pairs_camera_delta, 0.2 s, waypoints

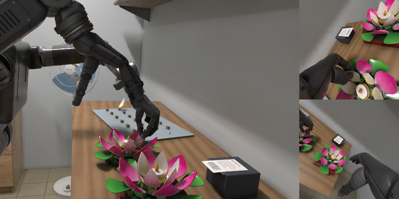R -88 2 563, -7 98 20, 97 1 26, 96, tips 15 -12 123, 21 106 124, 4 106 125, -13 107 122, -28 104 102. L -19 122 965, -17 96 23, -93 -23 28, 0, tips 15 -40 124, 23 -50 125, 6 -52 125, -10 -43 56, -22 -41 51. Base. Camera 425, 6 -98 -21

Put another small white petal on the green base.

R: position x=+0 y=+0 z=+0 thumb thumb_x=+0 thumb_y=+0 thumb_z=+0 | L: position x=-1 y=+4 z=+0 rotation rx=+0.8 ry=+0.4 rz=-1.4 thumb thumb_x=+2 thumb_y=-14 thumb_z=-5 index index_x=-1 index_y=+7 index_z=-2 middle middle_x=+0 middle_y=+5 middle_z=-2 ring ring_x=+0 ring_y=+0 ring_z=+0 little little_x=+0 little_y=+0 little_z=+0 | base forward=+0 left=+0 turn_left=+0.0
